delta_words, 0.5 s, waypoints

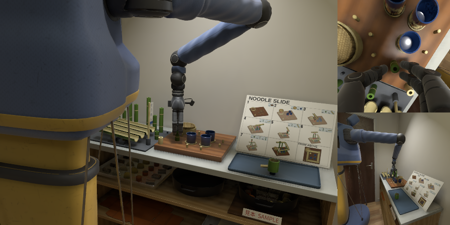R 59 457 1448, 2 100 -7, 0 -7 -100, 29, tips 0 -27 176, 15 25 178, -15 25 178. Base. Camera 1341, 1 24 97, 100 -3 0

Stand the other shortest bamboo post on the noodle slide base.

R left 106 up 153 away 69 tipaway 2 ccw 17 tipleft 1 open 1t500501500i500500500m500500500
